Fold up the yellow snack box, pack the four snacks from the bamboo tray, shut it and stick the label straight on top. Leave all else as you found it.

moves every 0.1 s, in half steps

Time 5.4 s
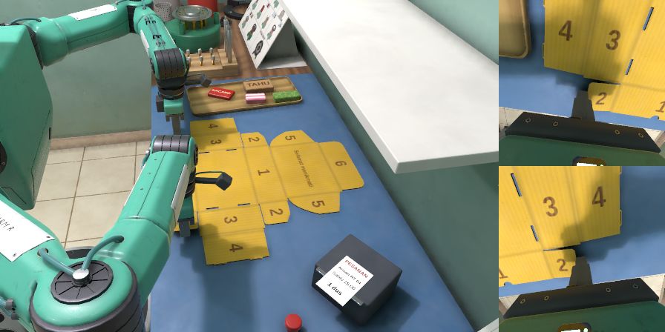C541 R465673395500600499517499401000e457599305 L449672485500600501518501402000e412619570

R498490498 L498490502
R501516482 L495516518
R501532482502500500500 L495532518
R498532494 L497532508
R498520506 L500522496
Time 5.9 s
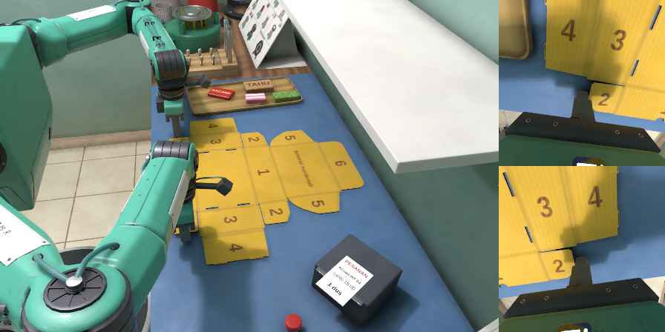C541 R465677393500600500517500401000e456601303 L449676487500600500517500402000e409621571

R497504512 L501504488
R495482514 L501482484
R495464514 L501464484
R494454522 L502456478
R494456532 L504456470e530478478
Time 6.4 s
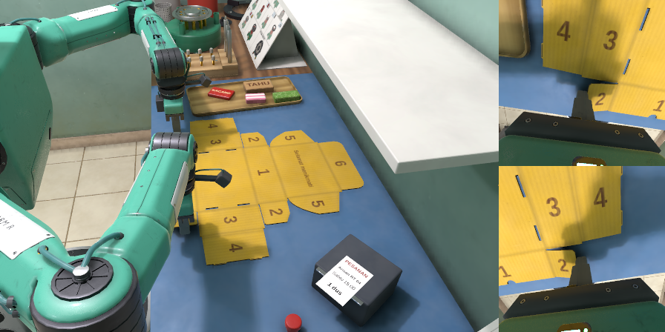C541 R464672396500600499517499401000e458599306 L449672484500600501517501402000e413619569

R491464537504498500500 L505462462e534476476
R491470543506498500500e518484531 L507470456494500498500
R491480545510500503500e514488523 L507482454488500497500
R491486547516500503500 L507488456484500497500
R489492549520500503500 L505492452480500497500
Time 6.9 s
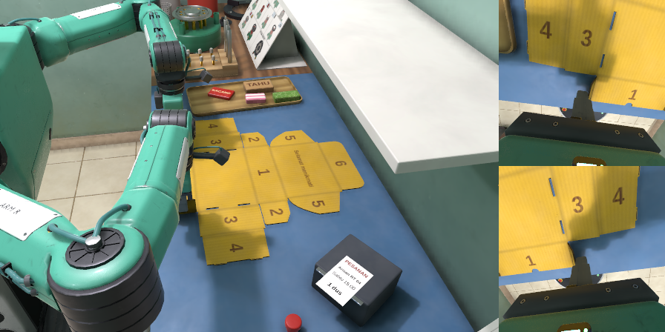C541 R463665406499600506517506402000e461596312 L451665474501600494517494402000e419616564

R486498551524500504500 L506496446478500494500
R488508551526500504500 L508510446476500494500
R491518549524500504500 L507518450476500496500
R491528543516500503500 L505528456482500497500
R491534537508500501500e518518523 L504536464
